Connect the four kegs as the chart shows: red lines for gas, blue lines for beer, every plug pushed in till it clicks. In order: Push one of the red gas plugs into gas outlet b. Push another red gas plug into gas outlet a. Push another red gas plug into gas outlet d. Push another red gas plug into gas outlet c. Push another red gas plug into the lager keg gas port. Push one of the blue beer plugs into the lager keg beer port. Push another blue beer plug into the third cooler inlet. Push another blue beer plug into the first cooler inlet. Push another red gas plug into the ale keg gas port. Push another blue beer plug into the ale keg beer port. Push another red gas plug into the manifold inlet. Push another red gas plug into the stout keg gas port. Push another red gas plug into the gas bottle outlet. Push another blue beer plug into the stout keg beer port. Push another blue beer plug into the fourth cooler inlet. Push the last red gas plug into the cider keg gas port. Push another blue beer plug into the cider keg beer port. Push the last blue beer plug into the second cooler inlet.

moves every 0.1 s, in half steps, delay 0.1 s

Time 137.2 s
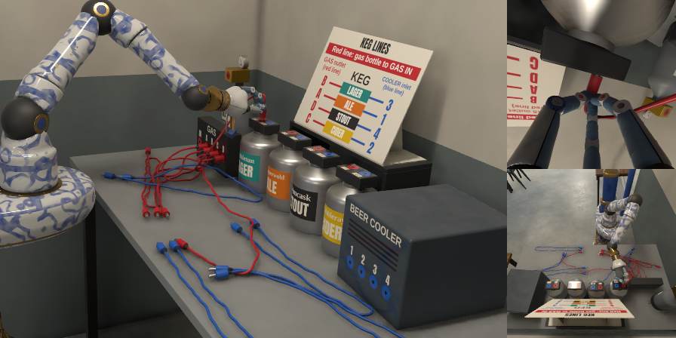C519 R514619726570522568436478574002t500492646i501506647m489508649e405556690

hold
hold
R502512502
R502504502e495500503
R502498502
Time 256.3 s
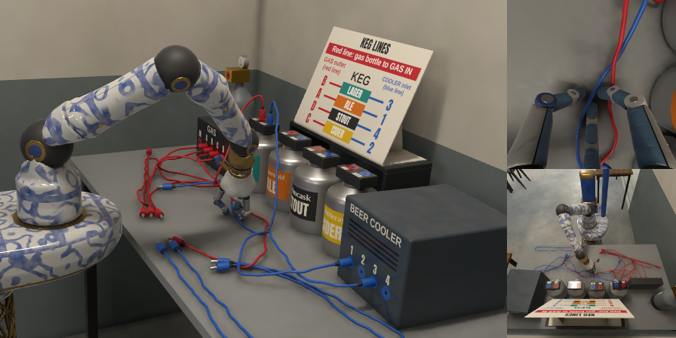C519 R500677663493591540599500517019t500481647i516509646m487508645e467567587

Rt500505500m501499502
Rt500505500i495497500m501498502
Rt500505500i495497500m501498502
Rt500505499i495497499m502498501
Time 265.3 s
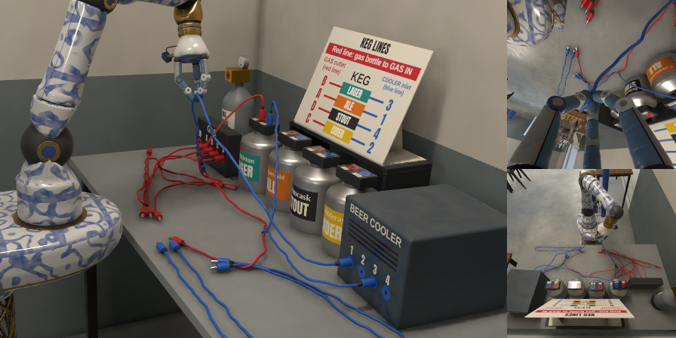C519 R473597655515592463592501539000t500491647i507506648m495505647e420534608

R524504450500478500500
R524510452502478500500
R521514455502480500500
R517518465502482500500
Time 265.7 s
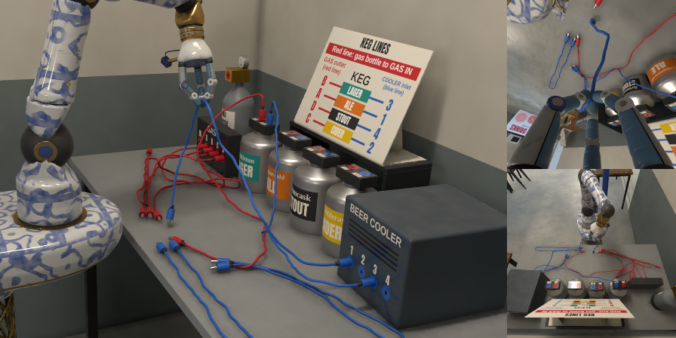C519 R477598644520592467585501553000t500491647i507506648m495505647e413531603

R513516474504486503500
R509510484502490502500
R506506491t500510495i489492493m509493494
R503502496500498500500t500507497i492493495m505495496
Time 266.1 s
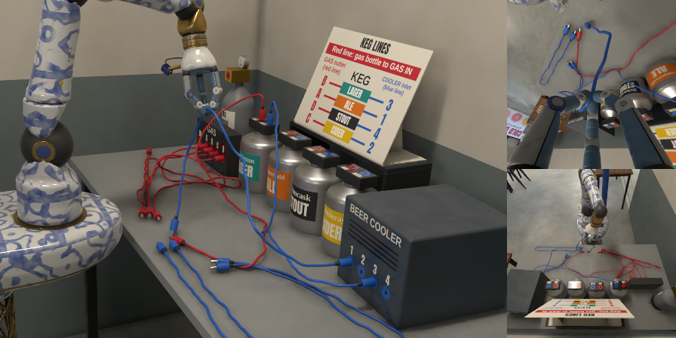C519 R480601639522593471579501562000t500491647i507506648m495505647e409530601

Rt500506497i493494496m504495497
hold
hold
hold
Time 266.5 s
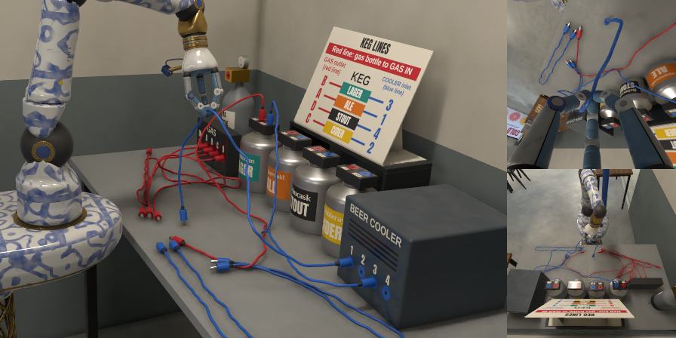C519 R481602638522593471578501562001t500491647i507506648m495505647e408530601

hold
hold
R504508503502502500500
R511518504505502503500
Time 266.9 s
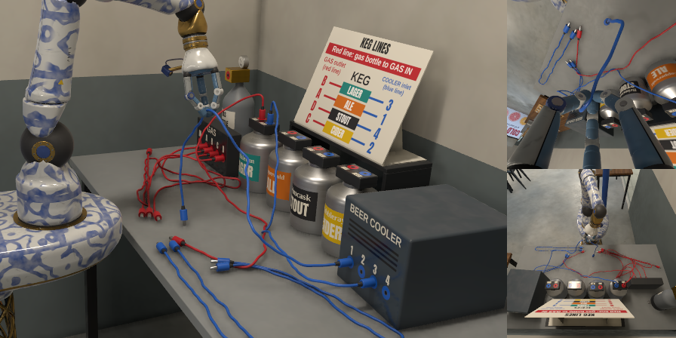C519 R481602638522593471578501562001t500491647i507506648m495505647e408530601

R521534508509504506500
R529548510513508509500
R533562511514510511500
R533570509516510511500t500507497i492493495m506494496e560514494
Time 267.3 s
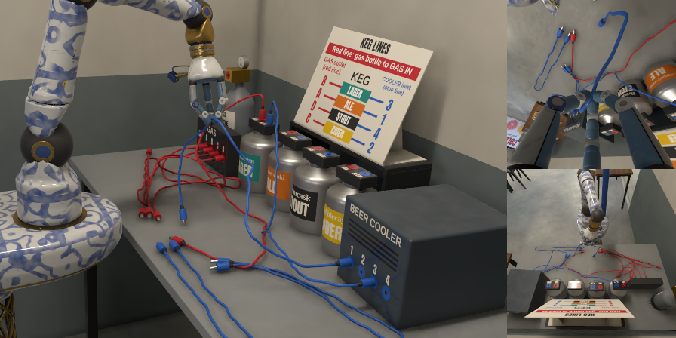C519 R484609640517596476580501559001t500491647i507506648m495505647e415531601

R532572504518512510500t500508496i491493494m507494495
R529572498518514510500t500509496i490492494m508493495
R528574493518514510500t500510495i489491492m509493494
R526574491518514510500t500511495i488491492m510492493
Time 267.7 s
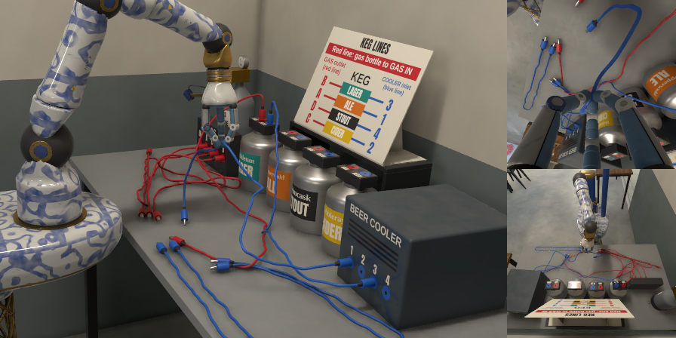C519 R490622641508599485585501553001t500491647i507506648m495505647e427535600

R525574487519512508500i487490492m511492493
R521574486521510508500
R520576482523510509500
R520574480525510509500
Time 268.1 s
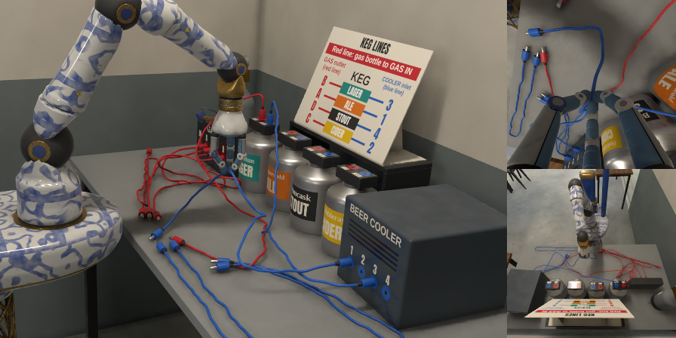C519 R495640639499600500590501544000t500491647i506506648m495505647e437539597

R518574479525508509500t500511494
R514576480525506509500
R512578482523502509500e555548448
R509576486521500508500
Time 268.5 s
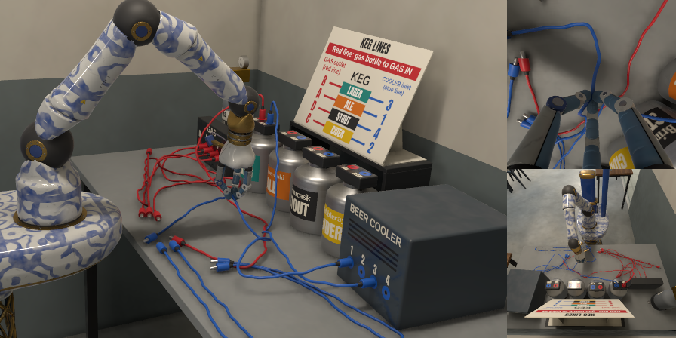C519 R499656636492598517592501539000t500491647i506506648m495505647e448546590

R506566489519500506500
R504554493515500505500
R501538494511500504500t500510495i489492492m509493494
R501524496t500507497i492494495m506495496
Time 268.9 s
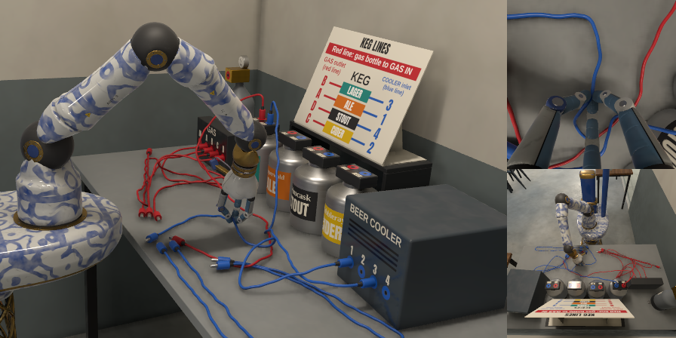C519 R500670634487595530592500539000t500491647i506506648m495505647e458556581

R500510498t500506497i494494496m504496497
hold
R500500500
hold
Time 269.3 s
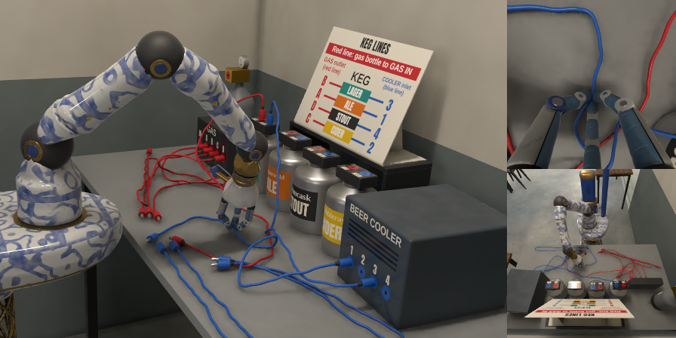C519 R500674634486594532592500539001t500491647i507506648m495505647e460559579

R500500502502502500500
R499498506502508500500
R500498510500518500500
R498498520500534500500
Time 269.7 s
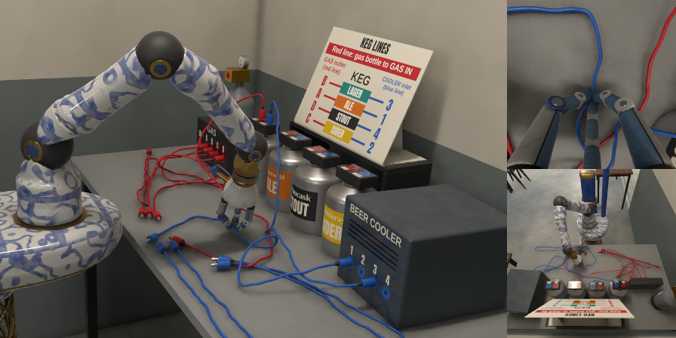C519 R500674634486593533593500538001t500491647i507506648m495505646e460559579

R496500530500546500500
R494500531500546500500t500507497i493494495m505495497
R494502529500540500500t500508496i492493494m506494496
R496502522500528500500t500507497i493494496m505495497
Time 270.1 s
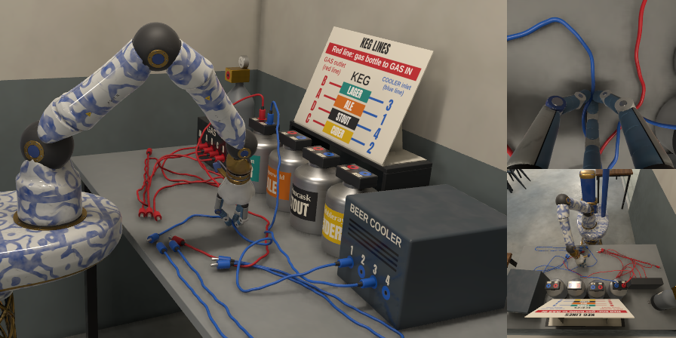C519 R499674640496593535600501509001t500491647i507506648m495505647e457555584

R497500514500516498500
R499500506500508498500
hold
hold
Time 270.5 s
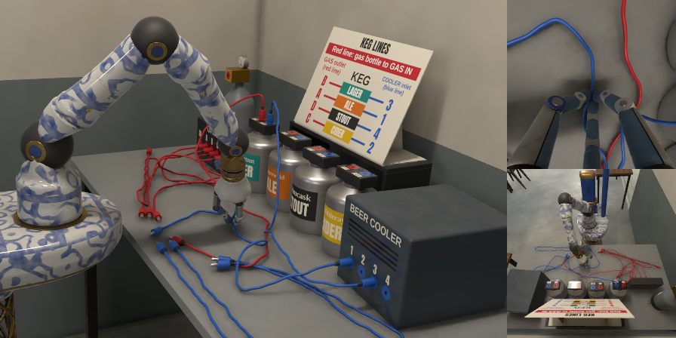C519 R499674643502593535600500494001t500491647i507506648m495505647e456553588

hold
Rt500506497i494494496m504495497
Rt500500498i500498497m498499498
Rt500490499i510504499m488504500
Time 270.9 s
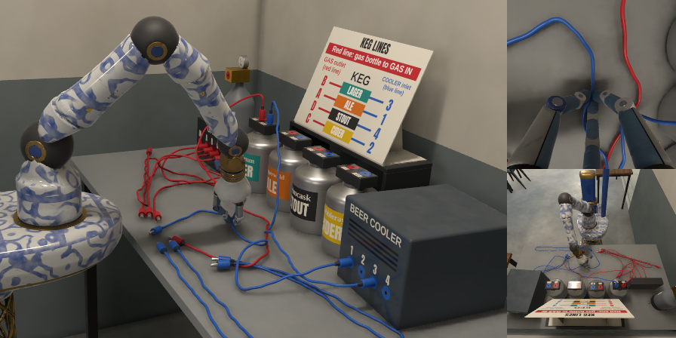C519 R499674643502593535600500494001t500491647i507506648m495505647e456553588

Rt500484499i516507499m482507500
Rt500485500i516508500m482508501
Rt500489500i510505500m488506501
Rt500497500i504502500m495503500
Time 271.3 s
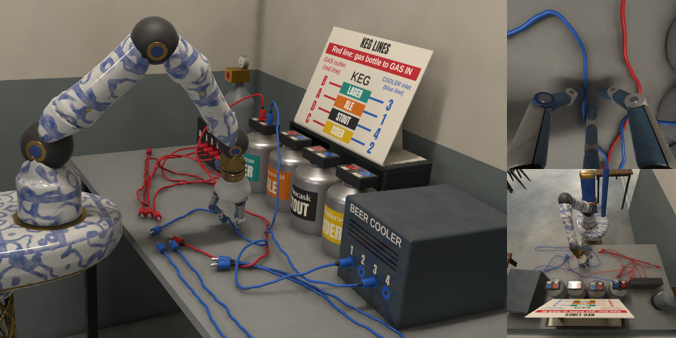C519 R499674643502593535600500494029t500476646i519511646m481511646e456553588

Rm499500500
R500498500
R500490500t500501500
R500480500m501500500
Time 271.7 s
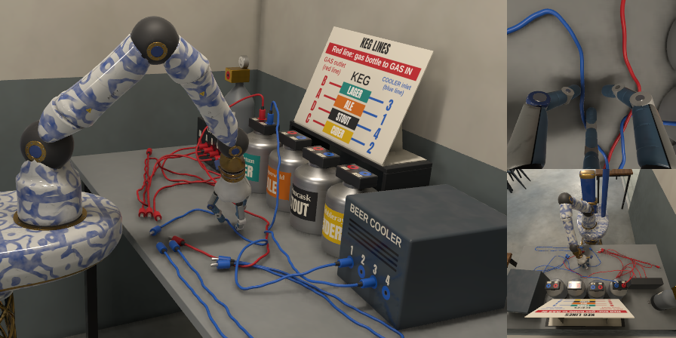C519 R499674643502593535600500494038t500473646i523513646m476513646e456553588

R500464500
R500450500
R498440500
R498438500
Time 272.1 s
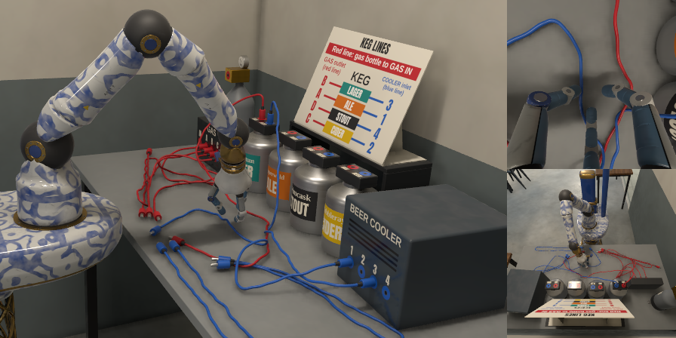C519 R499667643503593535600500494037t500473646i523513646m477513646e452549588

R500444500
R502454500
R500468500
R500482500
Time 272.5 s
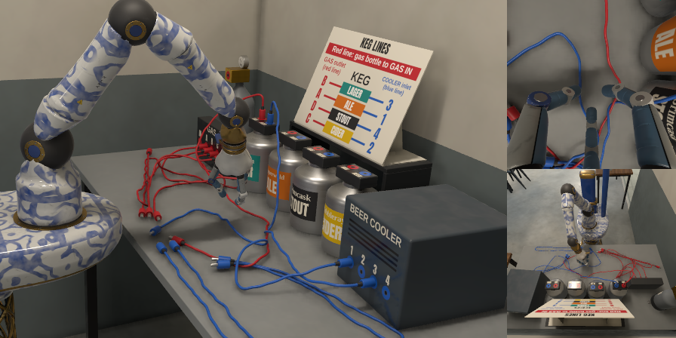C519 R499655643503593535600500494037t500473646i523513646m477513646e444544588

R500492500
hold
hold
R498500500500498500500
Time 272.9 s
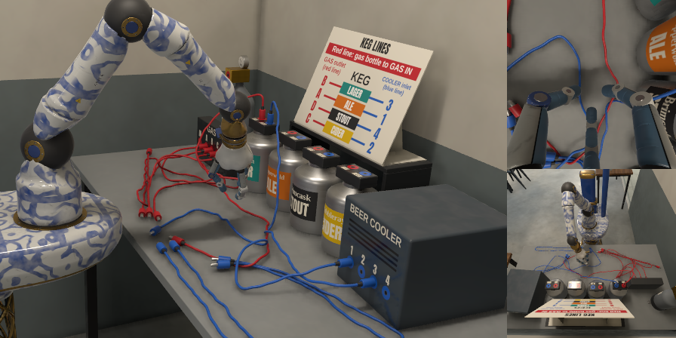C519 R499653643502593535600500494037t500473646i523513646m477513646e443543588

R489500504496490497500t500505500i496498500m504498500
R476498507493478493500
R461496512489456485500t500505500i496498500m504498500
R450494516482436480500t500504500i496498500m504498500
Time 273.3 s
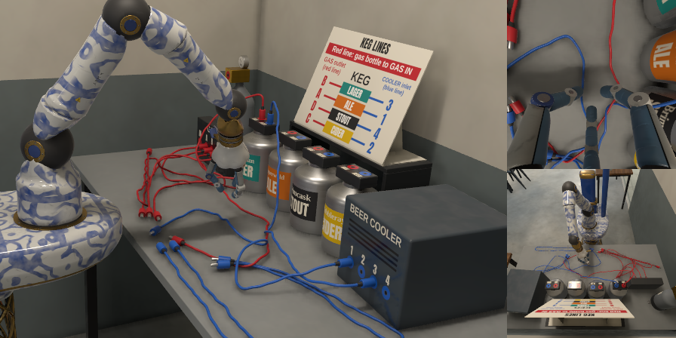C519 R496653644502594533600496505030t500478646i520512646m480512646e442542589

R443494519478422479500t500502499i497498499m503498499
R443494519476414479500t500506498i493496497m507496497e478488518
R447496518475410483500t500501500i499499500m500499500
R450496516474410487500t500503499i497498499m503498499
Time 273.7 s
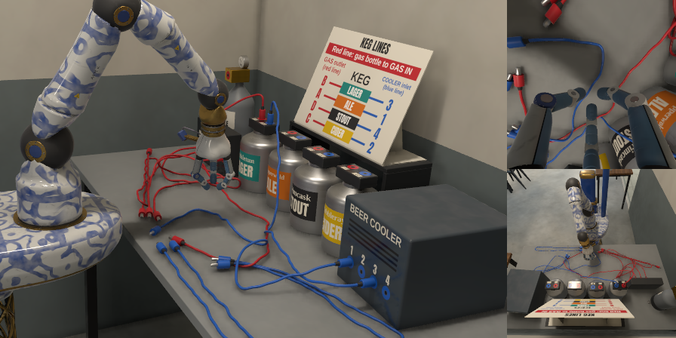C519 R484652647502598519578487561018t500483645i515509645m485509645e436539593

R454496517475410491500t500498502i502501502m498501502
R454496517477410493500t500498501
R454496515476408497500
R456496516475410501500
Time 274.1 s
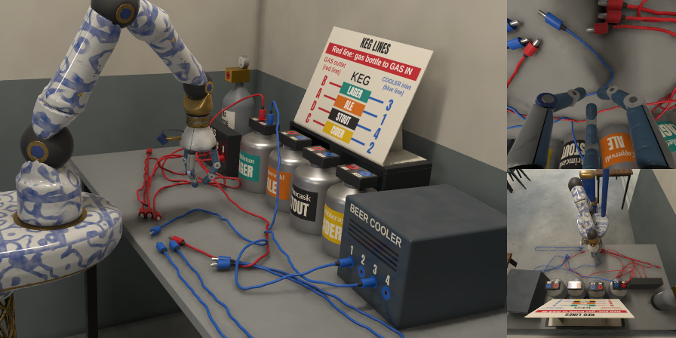C519 R475651650502600505531495595020t500482647i516509646m484509646e434538597

R456496516474410505500
R456498516476408507500
R454498515475410511500
R452496515476412516500e534520521
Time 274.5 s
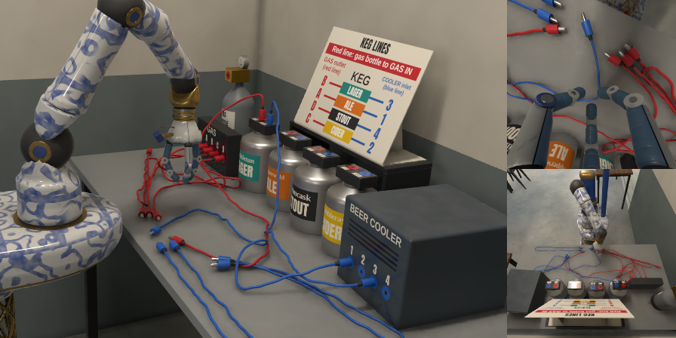C519 R465650653502599486457514589022t500481647i516509647m484509647e436539601

R452496517476412520500e538526522
R450498516477412524500
R443500519476412528500
R441502519478418528500
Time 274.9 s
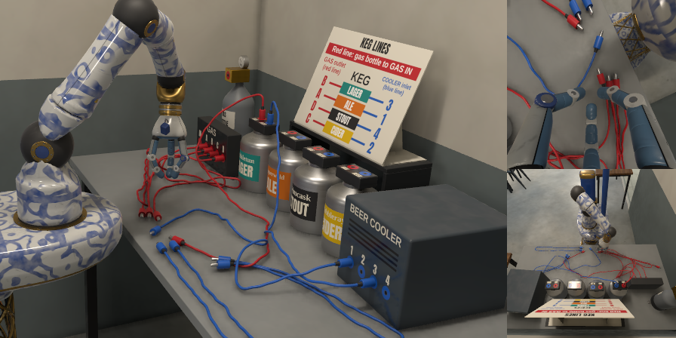C519 R455649656502596470410514541022t500481647i516509647m484509647e443544606

R448520516481434525500
R461536512486452520500
R478538508492474511500
R491530502
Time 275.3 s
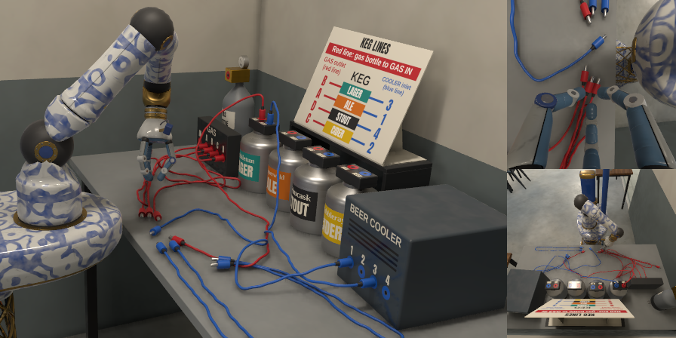C519 R445654659502591459400501497022t500481647i516509647m484509647e450552615

R498516500
R500506500502502500500
hold
hold
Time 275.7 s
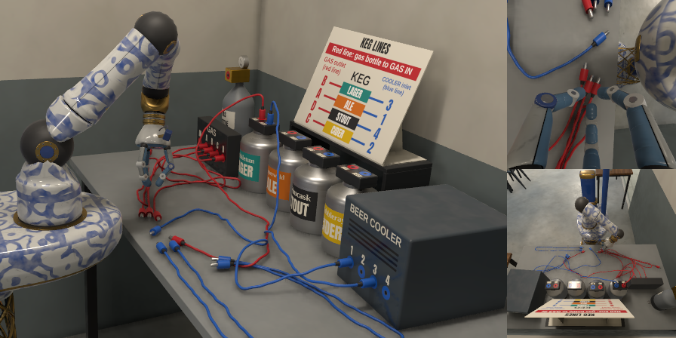C519 R444657659502591459400501496022t500481647i516509647m484509647e452554618

R500492502501510496500
R497486505500524488500
R496478511500546478500
R493474515502564468500
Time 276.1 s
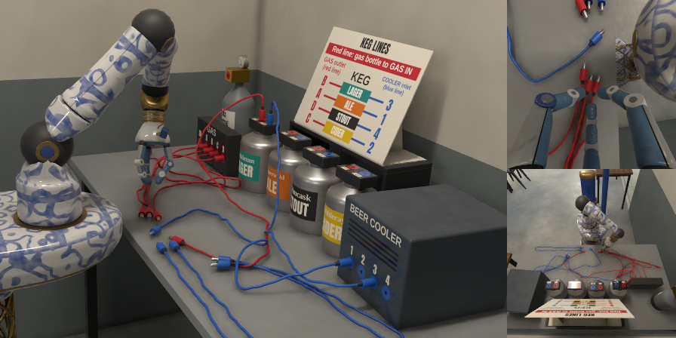C519 R444655660502591459401506508022t500481647i516509647m484509647e450553618

R493470515504578462500e459472510
R493474515506582460500e461476511
R495500513505570466500
R496526507503552474500
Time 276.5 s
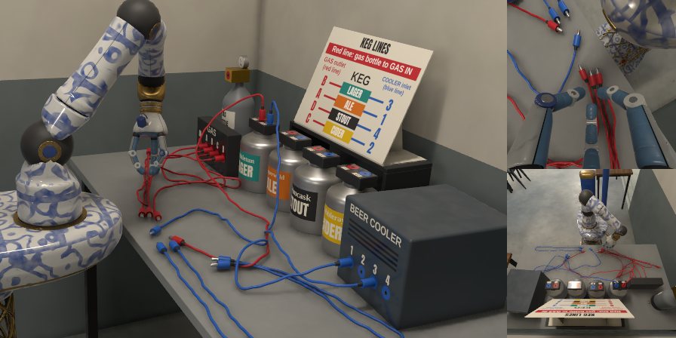C519 R443650663505592460425530559022t500481647i516509647m484509647e442547620

R497534504501528486500
R500530500501510496500
R500518500
R500506500
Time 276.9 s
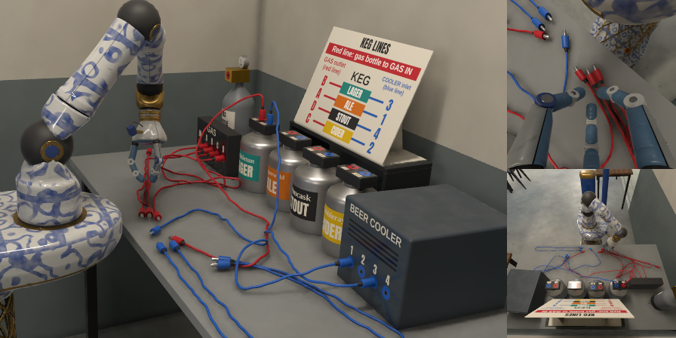C519 R442657664506591459440536571022t500481647i516509647m484509647e442549625

hold
hold
R500502508502500500500
R502506519506502499500
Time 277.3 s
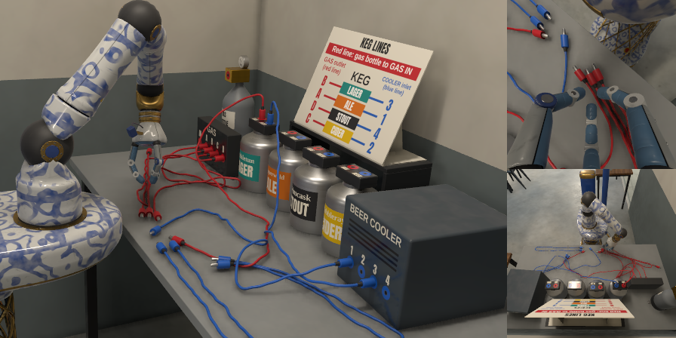C519 R442657664506591460439535571022t500481647i516509647m484509647e442549625

R505514538512504500500
R506522550518506502500
R508530563524508501500
R507532565531510500500
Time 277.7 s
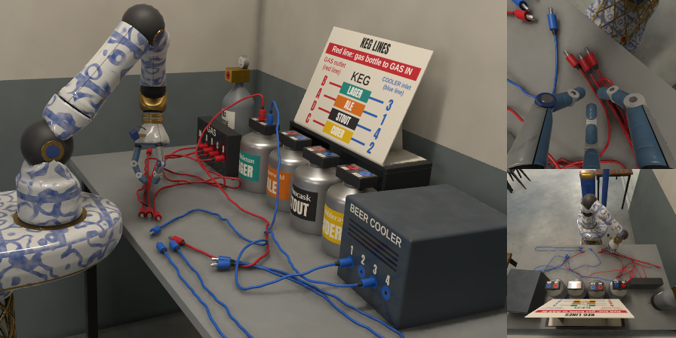C519 R443661673504595469442528576022t500481647i516509647m484509647e444551627

R507536565532512502500
R508538563532512502500
R505540554526508503500
R504536542518506502500
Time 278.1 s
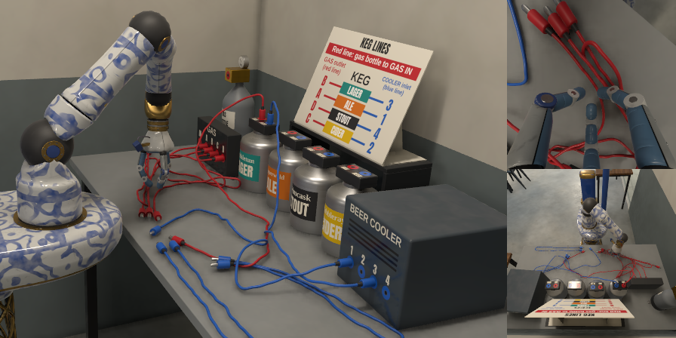C519 R444668685501599486447512584022t500481647i516509647m484509647e447555629

R504532529
R502526519506500499500
R502520511
R501514504502500500500e509512504
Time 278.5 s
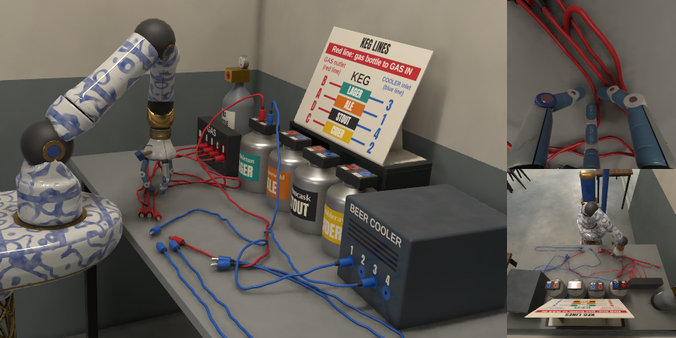C519 R445676692500600495449505586022t500481647i516509647m484509647e449560633

R500508502
R500506500
R501504494
R505502487i500501500
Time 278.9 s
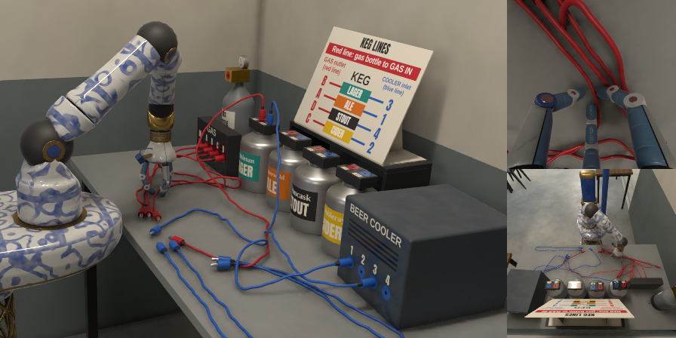C519 R445677693500600495449504586022t500481647i516509647m484509647e450561634

R511502474500498500500
R516502460498496500500
R518502453498496500500
R519502449498494500500i501500500
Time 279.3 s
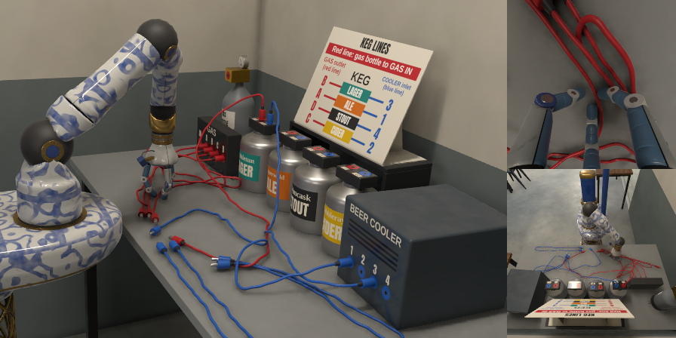C519 R448677687500600495448504585022t500481647i516510647m484510646e451560630

R517502446500494500500m498499501
R517500446500492500500i502499500
R515494448498492500500
R512486451498494500500i500499500
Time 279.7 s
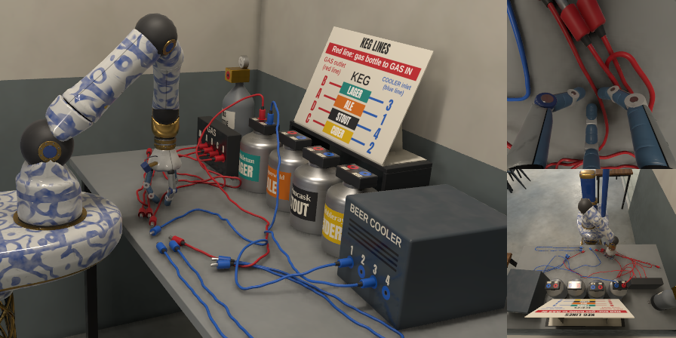C519 R451677676500600496444504583023t500481647i517510647m483509647e451556623

R509472463498494500500
R507458473498494500500i499500500m501500500
R503450484498494500500e485476462
R502448490500494500500
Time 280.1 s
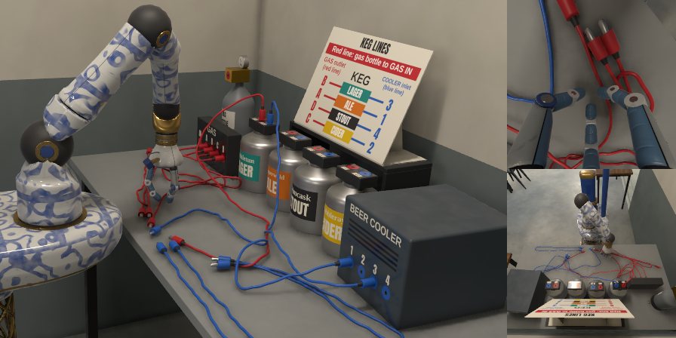C519 R453670669501600495440504580022t500481647i517509647m483509647e449550615

R501456494
R500464498
R500474500
R500484500
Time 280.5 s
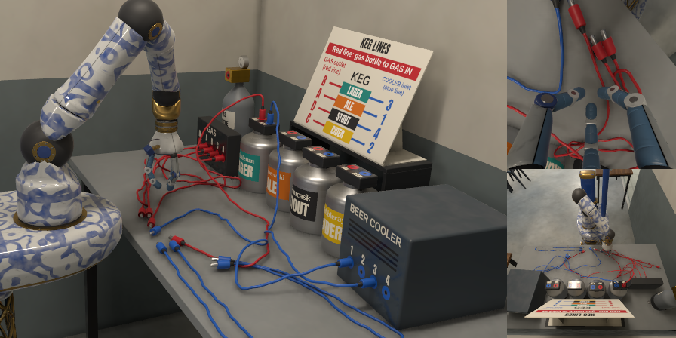C519 R453662668501600496439504579022t500481647i517509647m484509647e445546609

R500492500
hold
hold
R500500500500498500500
hold
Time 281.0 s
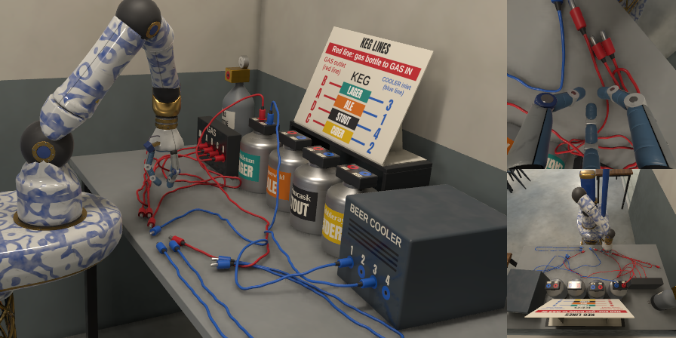C519 R453660668501600495439504579022t500481647i517509647m484509647e444545609

hold
B500501500
B500504500
B500511500
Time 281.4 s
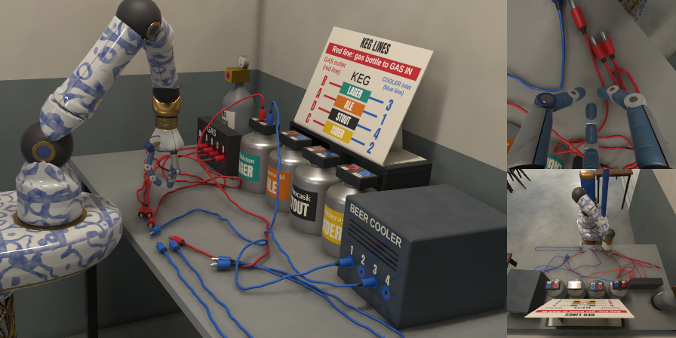C519 R453660668501600496438504578022t500481647i517509647m484509647e444545609

B499519500
R500500502 B498527500
B498534501
B499540501
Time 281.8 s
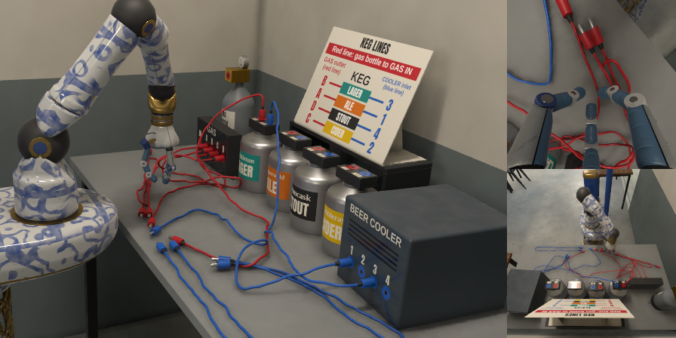C519 R449660675501600496438504578022t500481647i517509647m484509647e441545615

B498544501
B498548501
B498551501
B498553500
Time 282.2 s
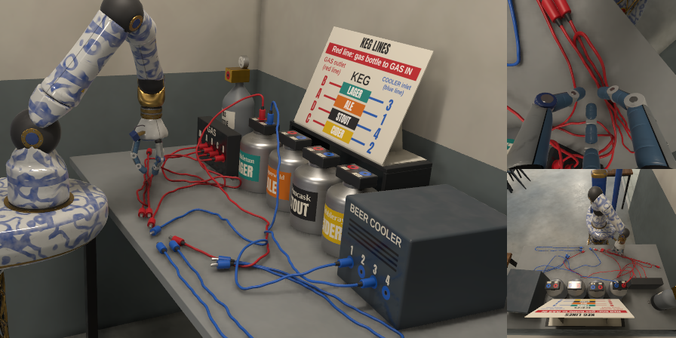C519 R440660690501600496438504578022t500481647i517509647m484509647e431545631

B497553500
B497552501
B498549501
B498544501
